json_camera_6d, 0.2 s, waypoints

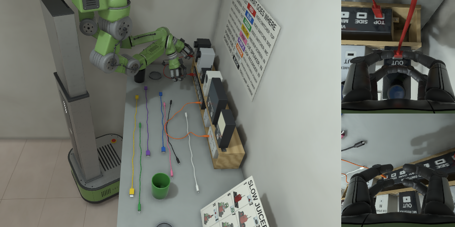R 67 -215 1661, 35 80 48, 41 -59 70, 17, tips 18 -17 131, 18 17 131, -18 17 131, -18 -16 131. L 142 -400 1791, 77 42 48, -9 -68 73, 14, tips 18 15 130, 18 -15 131, -18 -5 130, -18 5 130. Base. Camera 1070, 9 -73 -68
{"right": {"position": [0.067, -0.215, 1.661], "rotation": [-0.843, 0.050, 0.536, 0.406, -0.592, 0.696], "gripper": 0.017, "thumb": [0.018, -0.017, 0.131], "index": [0.018, 0.017, 0.131], "middle": [-0.018, 0.017, 0.131], "ring": [-0.018, -0.016, 0.131]}, "left": {"position": [0.142, -0.400, 1.791], "rotation": [-0.628, 0.605, 0.489, -0.087, -0.679, 0.729], "gripper": 0.014, "thumb": [0.018, 0.015, 0.130], "index": [0.018, -0.015, 0.131], "middle": [-0.018, -0.005, 0.130], "ring": [-0.018, 0.005, 0.130]}, "base": [0.000, 0.000, 0.000]}

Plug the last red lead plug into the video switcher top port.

{"right": {"position": [0.066, -0.215, 1.660], "rotation": [-0.843, 0.051, 0.536, 0.406, -0.592, 0.696], "gripper": 0.018, "thumb": [0.018, -0.016, 0.131], "index": [0.018, 0.017, 0.131], "middle": [-0.018, 0.016, 0.131], "ring": [-0.018, -0.016, 0.130]}, "left": {"position": [0.150, -0.398, 1.792], "rotation": [-0.627, 0.612, 0.481, -0.088, -0.670, 0.738], "gripper": 0.000, "thumb": [0.018, 0.007, 0.126], "index": [0.013, 0.000, 0.123], "middle": [-0.018, 0.006, 0.123], "ring": [-0.018, -0.007, 0.122]}, "base": [0.000, 0.000, 0.000]}
